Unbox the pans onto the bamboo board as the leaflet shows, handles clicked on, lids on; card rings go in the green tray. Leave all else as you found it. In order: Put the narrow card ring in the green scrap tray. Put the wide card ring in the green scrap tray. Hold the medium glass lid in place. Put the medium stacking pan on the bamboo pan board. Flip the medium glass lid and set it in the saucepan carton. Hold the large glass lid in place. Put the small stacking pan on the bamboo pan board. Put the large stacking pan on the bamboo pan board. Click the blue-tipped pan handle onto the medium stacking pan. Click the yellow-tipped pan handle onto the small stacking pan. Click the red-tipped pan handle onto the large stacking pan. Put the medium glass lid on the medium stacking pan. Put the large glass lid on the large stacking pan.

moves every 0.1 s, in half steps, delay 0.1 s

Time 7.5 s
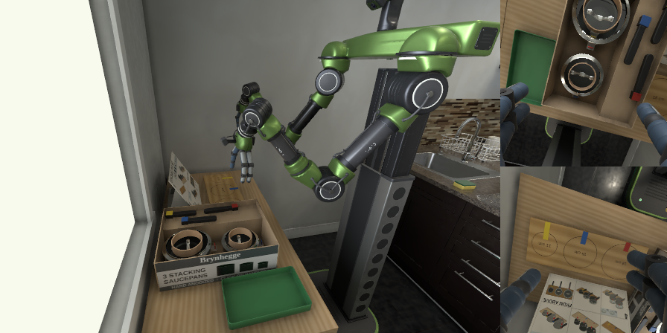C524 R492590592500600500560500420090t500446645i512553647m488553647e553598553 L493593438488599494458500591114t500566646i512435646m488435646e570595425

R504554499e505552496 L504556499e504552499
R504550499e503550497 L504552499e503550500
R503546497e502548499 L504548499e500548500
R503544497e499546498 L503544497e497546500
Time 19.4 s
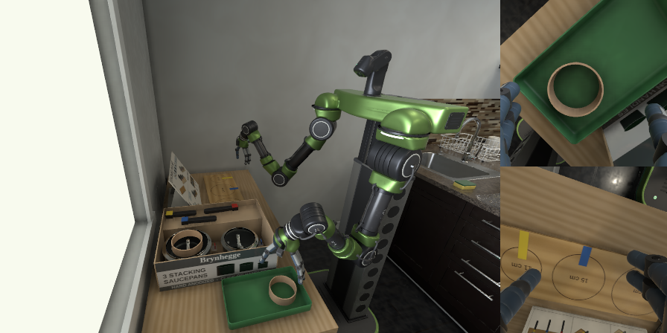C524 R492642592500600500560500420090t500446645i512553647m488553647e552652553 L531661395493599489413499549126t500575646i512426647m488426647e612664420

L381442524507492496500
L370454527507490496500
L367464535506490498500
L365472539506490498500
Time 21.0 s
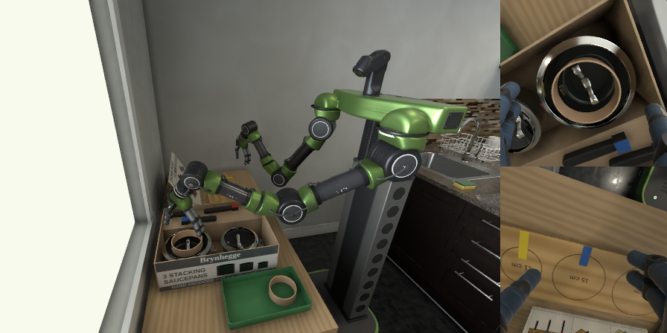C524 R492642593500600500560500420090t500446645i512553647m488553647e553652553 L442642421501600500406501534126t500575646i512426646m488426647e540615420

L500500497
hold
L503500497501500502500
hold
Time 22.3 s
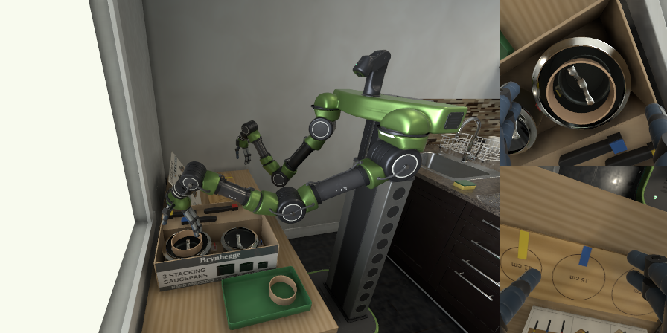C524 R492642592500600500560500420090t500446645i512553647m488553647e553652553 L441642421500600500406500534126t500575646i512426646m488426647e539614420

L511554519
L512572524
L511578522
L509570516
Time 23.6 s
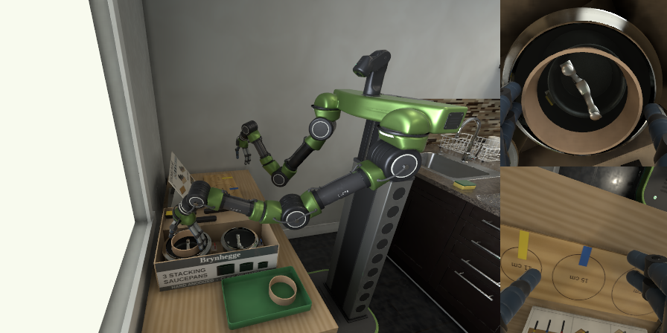C524 R492642592500600500560500420090t500446645i512553647m488553647e553652553 L443663426500600500406500534121t500570646i512432647m488432647e545623423

Lt500495500i500499500m500500499
Lt500498501i500502501m500501501
Lt500494502i500507502m500506502
L502496499t500490503i500510502m500509502
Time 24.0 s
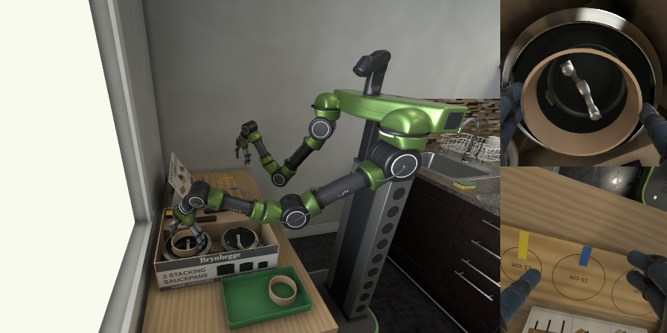C524 R492642592500600500560500420090t500446645i512553647m488553647e553652553 L443663426500600500406500534114t500565646i512434647m488434647e545623423

L502480499
L504460499t500489502i500509501
L513436491m500508501
L526420481
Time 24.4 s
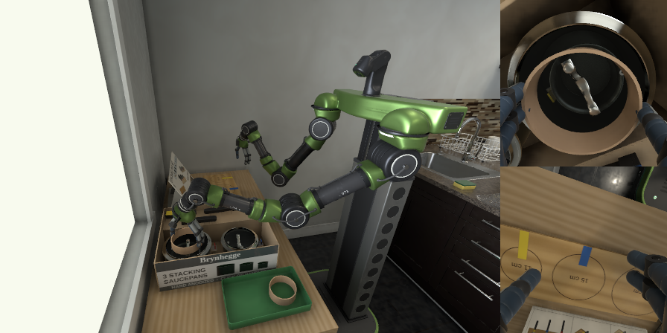C524 R492642592500600500560500420090t500446645i512553647m488553647e553652553 L443657426500600500406500534111t500564647i512435647m488435647e544622422

L550422460500502500500
L571434442500504500500
L592456423
L603470414500506497500
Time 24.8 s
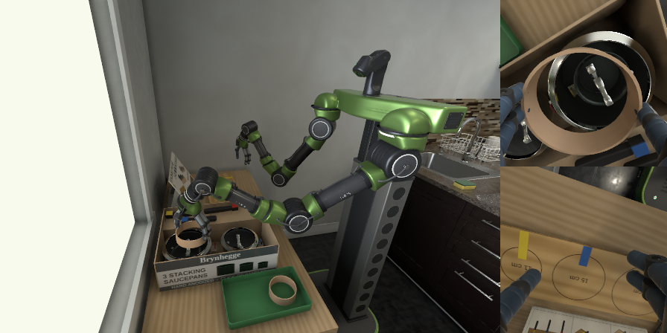C524 R492642593500600500560500420090t500446645i512553647m488553647e553652553 L452645419499600500406499535111t500564647i512435647m488435647e546625420

L610486410500506497500
L612494409500508497500
L612508409500508497500
L612522412500510497500
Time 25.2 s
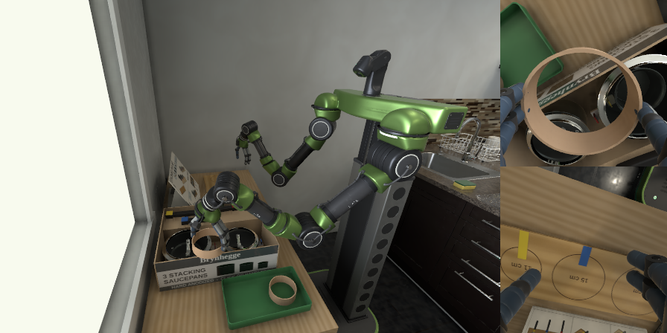C524 R492642592500600500560500420090t500446645i512553647m488553647e552652553 L471642403499600500408499539111t500564647i512435647m488435647e556636412

L608540417499510498500
L606552424500510500500
L601564437502512499500
L592568450500512497500
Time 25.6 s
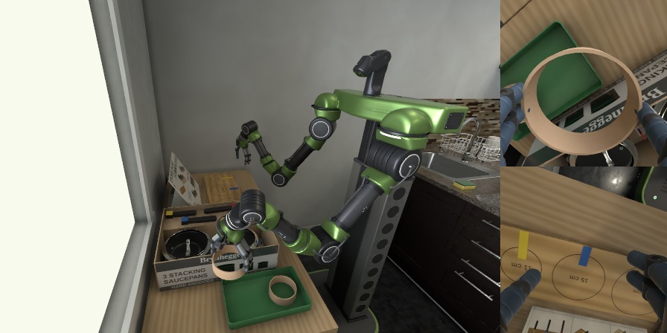C524 R492642592500600500560500420090t500446645i512553647m488553647e552652554 L491650388499600500411499545111t500564647i512435647m488435647e569646406

L571558466499510498500
L551542480499508498500
L529524491
hold
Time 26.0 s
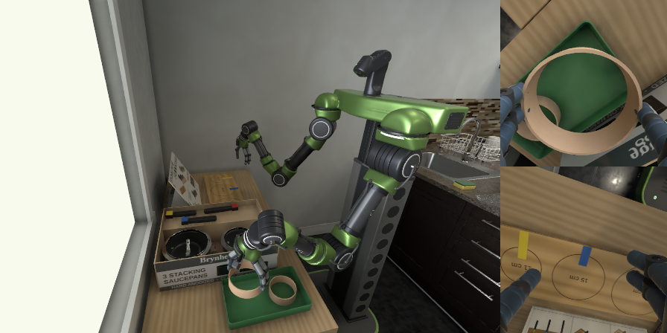C524 R492642592500600500560500420090t500446645i512553647m488553647e552652553 L503660383499600500414499550111t500564647i512435647m488435647e582653405

hold
hold
hold
L504514502
L507532508
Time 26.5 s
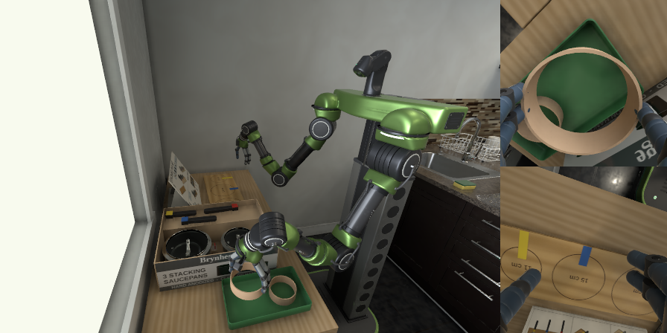C524 R492642592500600500560500420090t500446645i512553647m488553647e552652553 L504661383500600500414500551111t500564647i512435647m488435647e583654405

L509560513
L511578519
L513586518t500491501i500510502
L510582515
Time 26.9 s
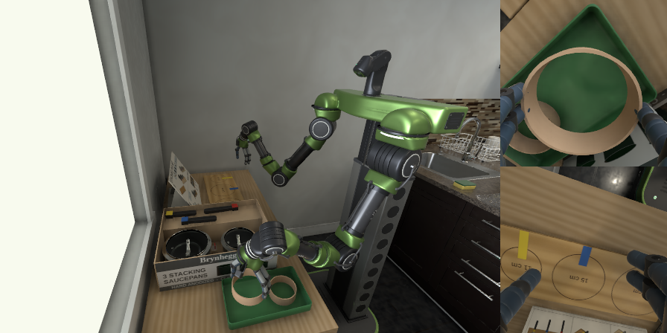C524 R492642592500600500560500420090t500446645i512553647m488553647e552652553 L505674386500600500414500551111t500564646i512436647m488435647e590658410

L507566508
L503550503
L502534499
L502522499
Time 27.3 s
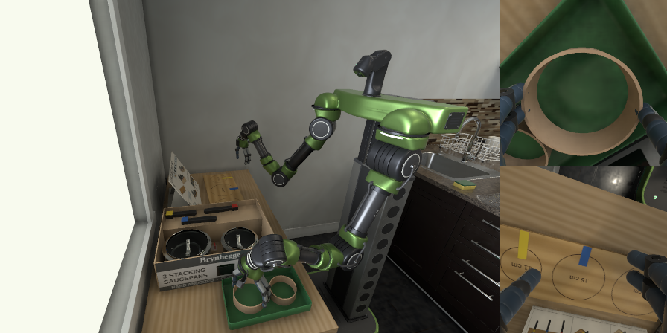C524 R492642592500600500560500420090t500446645i512553647m488553647e552652553 L506684387500600500414500551111t500564646i512436647m488435647e594659412

L502512499
L503504500
hold
hold
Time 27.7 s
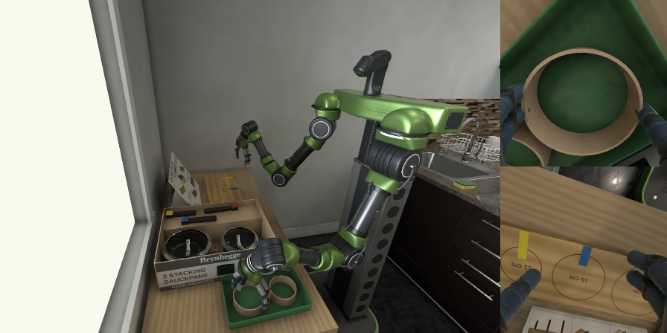C524 R492642592500600500560500420090t500446645i512553647m488553647e552652553 L506686387500600500414500551111t500564646i512436647m488435647e595660412

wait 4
L500498500
hold
hold
hold
Lt500493502i500508502m500506502
Lt500498501i500503501m500502501
Lt500501500i500499500m500499500
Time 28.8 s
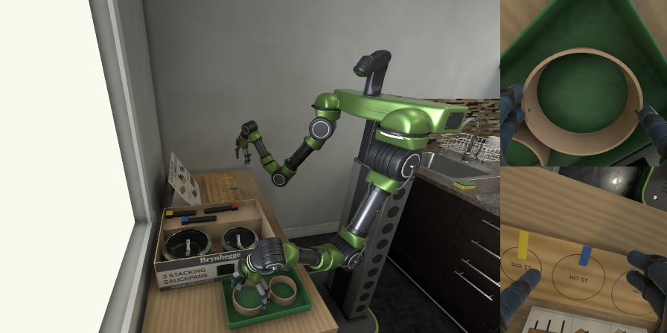C524 R492642592500600500560500420090t500446645i512553647m488553647e552652553 L506686387500600500414500551111t500564646i512436647m488435647e595660412

L503500500t500502500i500498500m500498500
Lt500503500i500497500m500496500
Lt500504500i500496500m500496500
Lt500506500i500495500m500496500
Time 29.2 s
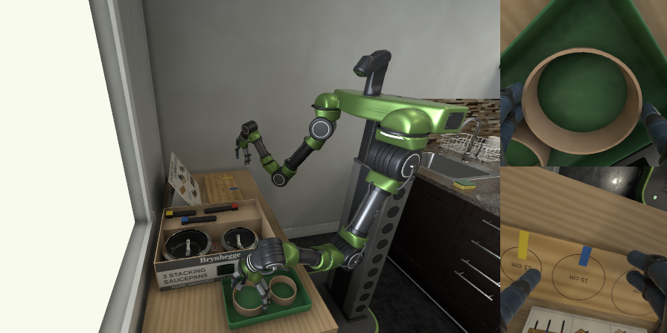C524 R492642592500600500560500420090t500446645i512553647m488553647e552652553 L506686387500600500414500551120t500568646i512432647m488431647e595660412

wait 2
Lm500499500
L502496499
L502484499
L502466499
L503440500
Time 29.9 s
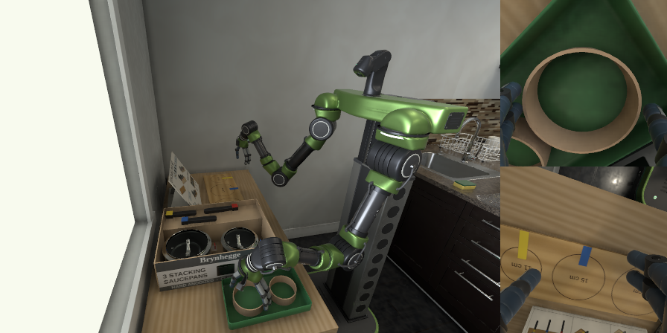C524 R492642592500600500560500420090t500446645i512553647m488553647e552652553 L506685387500600500414500551126t500573646i512428647m488428647e595660412

L503418500
L503404500
L502402499
L502420499
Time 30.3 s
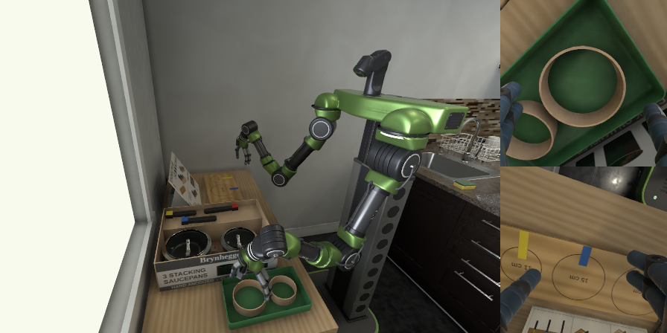C524 R492642592500600500560500420090t500446645i512553647m488553647e552652553 L506672387499600500414500551126t500573646i512428647m488428647e590658410

L502442499
L504468499
hold
hold
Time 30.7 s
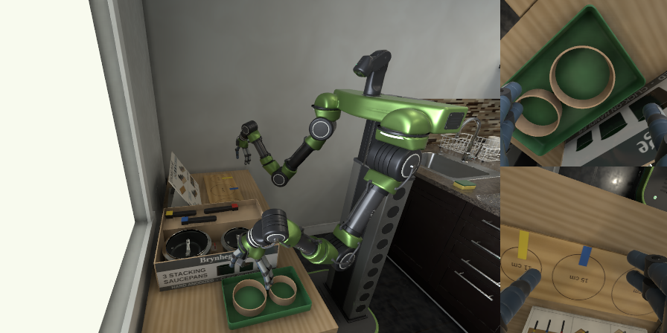C524 R492642592500600500560500420090t500446645i512553647m488553647e552652553 L506661387500600500414500551126t500573646i512428647m488428647e585655408

hold
L492486507500506500500t500496500i500504500m500504500
L483470517500510500500t500489500i500512500m500511500
L470452539500516500500t500489500i500512500m500511500
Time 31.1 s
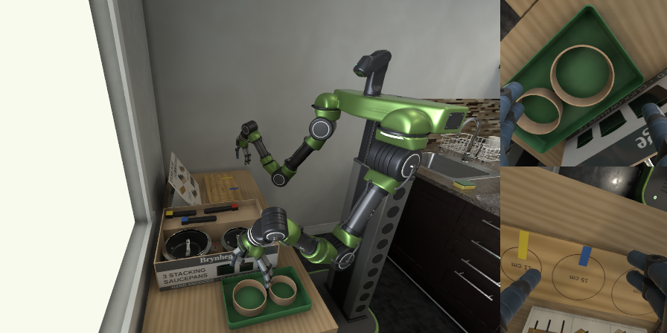C524 R492642592500600500560500420090t500446645i512553647m488553647e552652553 L505659387500600500415500552122t500570646i512431647m488431647e584655407

L464442563500522500500t500490499i500511499m500510499
L460444592501528502500t500490499i500511499m500510499
L464456615501530502500t500493500i500499500m500505500
L470476628500530500500t500491501i500507501m500506501
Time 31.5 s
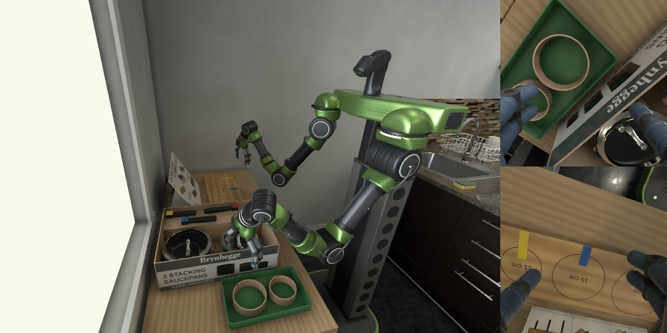C524 R492642592500600500560500420090t500446645i512553647m488553647e552652553 L498649400499600500423500564093t500556645i512446646m488445646e575650408

L477492633500528500500t500497500i500505500m500504500
L480504630500528500500t500493500i500507500m500506500
L484512619503528500500t500481499i500514500m500515500
L487514593503526500500t500497500i500503500m500503500
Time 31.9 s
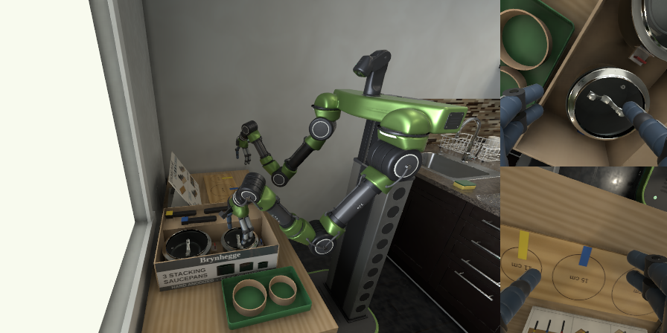C524 R492642592500600500560500420090t500446645i512553647m488553647e552652553 L493648424500600499436501577080t500548646i512451647m488451647e570648418

L492512565503520500500t500506500i500497500m500497500
L497506534
L500502513
hold
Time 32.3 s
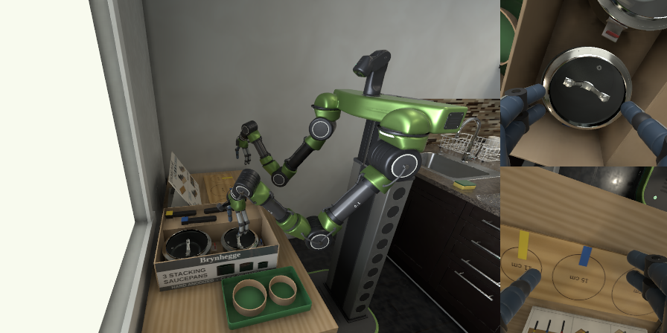C524 R492642592500600500560500420090t500446645i512553647m488553647e552652553 L491650436500600500445500584080t500549646i512452647m488451647e569648423

hold
hold
L505512503
L509528508
L516550515
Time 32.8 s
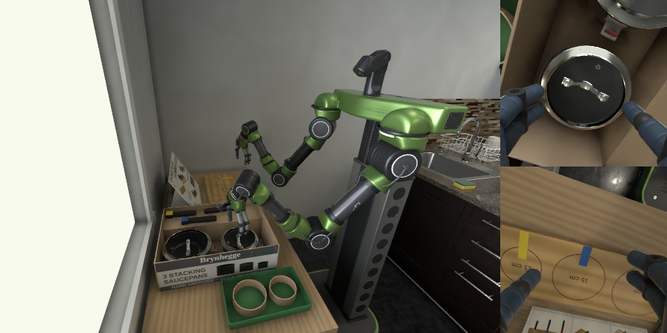C524 R492642592500600500560500420090t500446645i512553647m488553647e552652553 L491652436500600500445500584082t500550646i512451647m488451647e569648423

L518564518
L517572517
L513568512
L508552506
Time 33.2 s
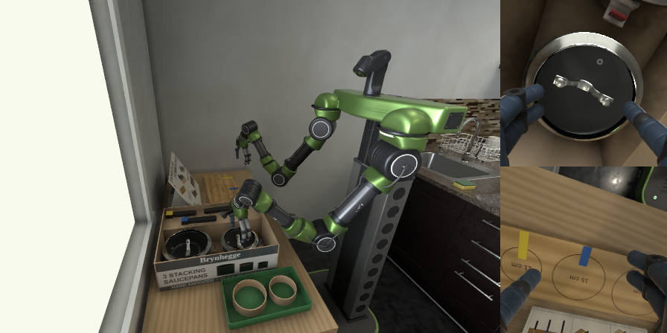C524 R492642592500600500560500420090t500446645i512553647m488553647e552652553 L494663440500600500445500584082t500550646i512451647m488451647e576653425

L505536503
L503520500
L502510499
L502504499
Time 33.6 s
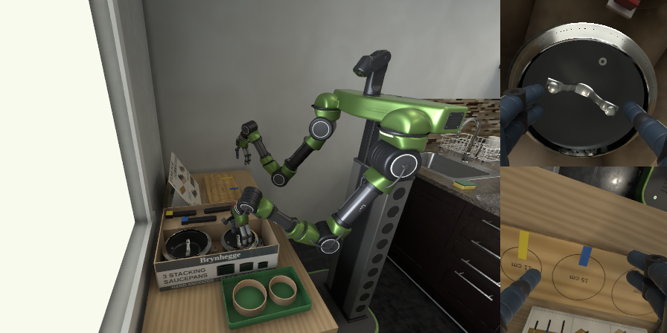C524 R492642592500600500560500420090t500446645i512553647m488553647e552652553 L494670440500600500445500584082t500550646i512451647m488451647e580655425

hold
hold
Lt500514500i500489500m500488500
Lt500516500
Lt500518498i500487499m500486498
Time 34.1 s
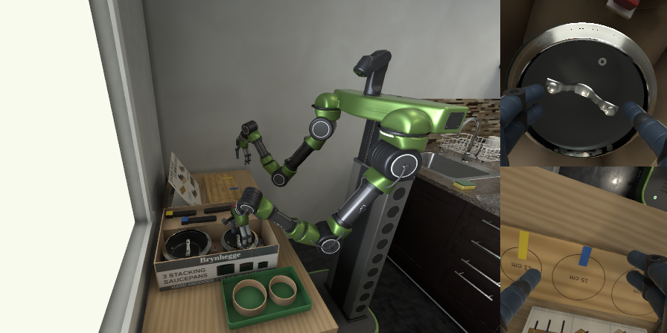C524 R492642592500600500560500420090t500446645i512553647m488553647e552652553 L494670440499600501445499584085t500551646i512449647m488449647e581655425

Lt500522496i500483497m500482497
Lt500527493i500479495m500479495
Lt500531491
Li500479494m500479494
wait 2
L502502499
R502498496 L502494499
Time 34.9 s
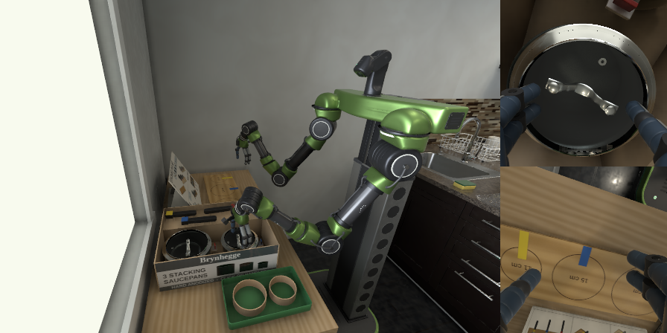C524 R492642592500600500560500420090t500446645i512553647m488553647e552652553 L494669440499600501445498584090t500555648i512447648m488447648e581655425

R504502486500498500500 L503476500
R505506472498496501500 L503452500
R504510452498494504500 L500424497498500501500
R502512432497492505500 L495404494496500501500
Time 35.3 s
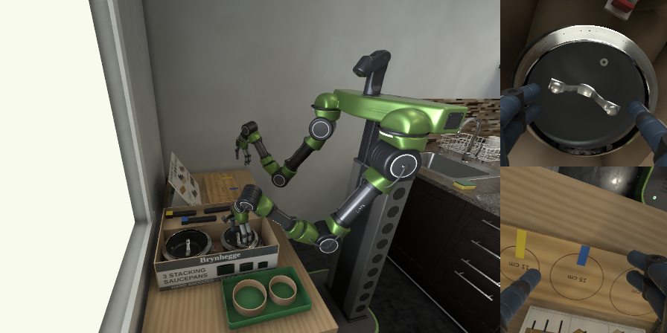C524 R492643590500600499561499420090t500446645i512553647m488553647e553653552 L494666440500600500445500584092t500556648i512448647m488447648e579654425

R496514406495490504500 L478396490490498501500
R487514390494488505500 L459398483482496500500
R475510376492486507500 L437412473469492498500
R470504370492486507500 L421426463458490497500
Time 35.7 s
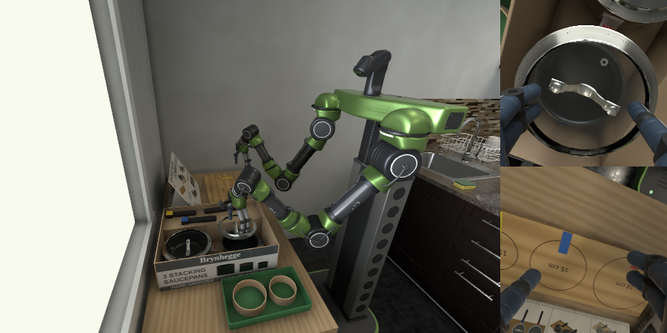C524 R491646575497600497565500424090t500446645i512553647m488553647e557656545 L491649439500600494444504583092t500557648i512448647m488448648e567647426

R466498368492486507500 L410440451448488495500
R466494368492488507500 L408448439441486493500
R469492369492488507500 L416450430436486489500
R473490367494488505500 L429448421432486485500
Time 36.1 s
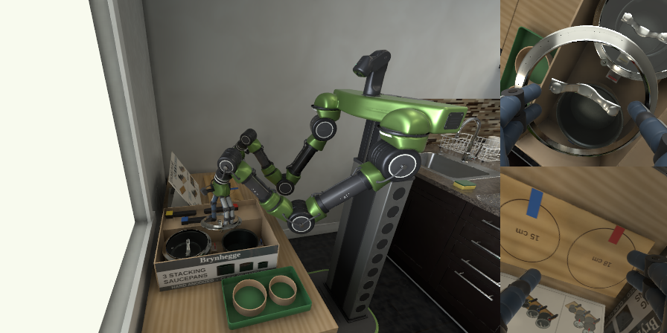C524 R484646551494600493572499430090t500446645i512553647m488553647e556656536 L475637429505594465439531573092t500557648i512448647m488448648e551632431

R482492365494488505500 L450448417432488482500
R489494364494488505500 L468446414432488479500
R500498362494490505500 L488448413432488476500
R509500363494490505500 L502448411432488474500
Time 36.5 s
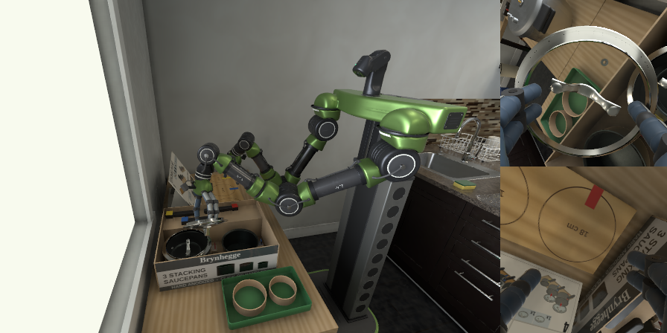C524 R480645526491599489577500436090t500446645i512553647m488553647e554655527 L464628414520570431440564547092t500557648i512448647m488448648e541616435

R517504364495490504500 L518450408434488470500
R524506366495492504500 L531452407436490468500
R534510368494492502500 L544454410436490468500
R541514370494492502500 L555458413436490465500
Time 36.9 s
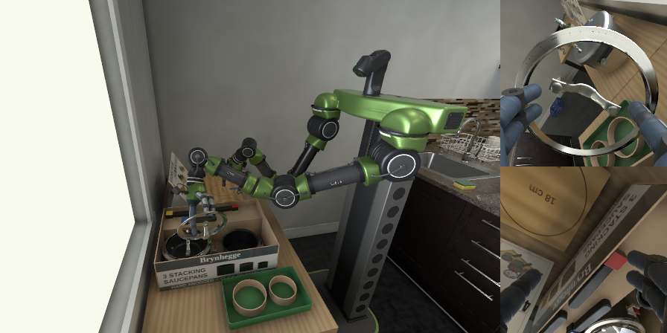C524 R482646501489598486580500440090t500446645i512553647m488553647e556655518 L466618397536532412452587511092t500557648i512448647m488448648e537609435

R548518372495492504500 L566460414435490464500
R553518375495494504500 L574462415436492463500
R557520380497494503500 L583466421436492463500
R558520387496494501500 L589468426436492463500
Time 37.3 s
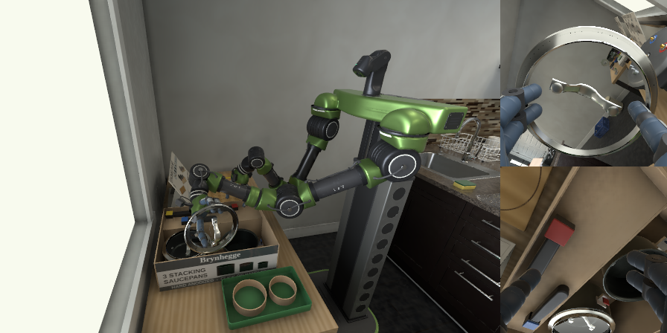C524 R490649477488598483583500444090t500446645i512553647m488553647e562656510 L477609381543487411472592473092t500557648i512448647m488448647e542619430

R554520401496494501500 L593472433436492463500
R546516418 L597476438436494463500
R534512442498498501500 L600480448436494463500
R524508461498498501500 L603484457435494461500
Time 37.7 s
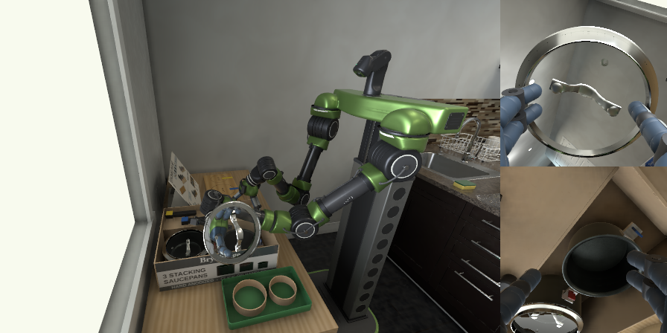C524 R500653458487597481585500447090t500446645i512553647m488553647e568657505 L493603368539445426494578438092t500557648i512448647m488448647e557638423

R514504480 L603492469435492461500
L602498481436492463500
L597506496439492463500
L590512507442492466500
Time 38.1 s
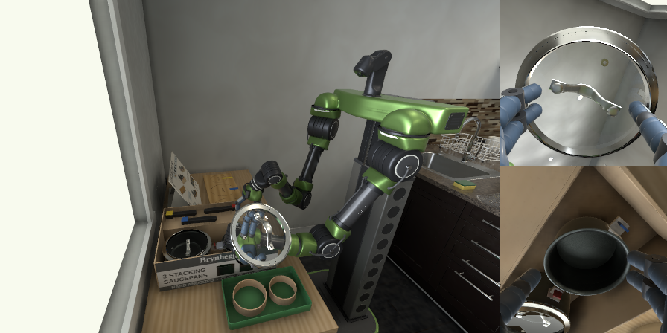C524 R503654453487597480585501447090t500446645i512553647m488553647e569656503 L511600362524413457513547413092t500557648i512448647m488448647e580654417

L577516516447492469500
L561516519455494475500
L544514520467496483500
L530510516477496488500
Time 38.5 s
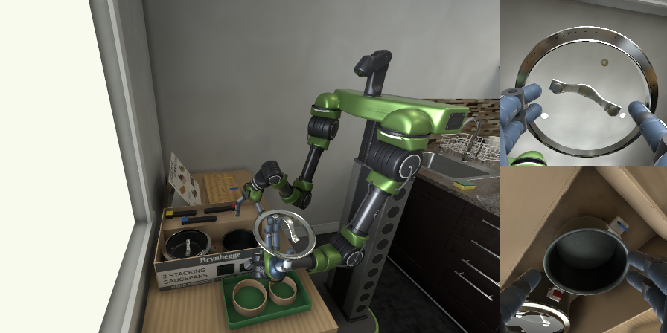C524 R503654453487597480585500447090t500446645i512553647m488553647e569656503 L526603365504400492524508403092t500557648i512448647m488448647e601662417

L516506513
hold
hold
hold
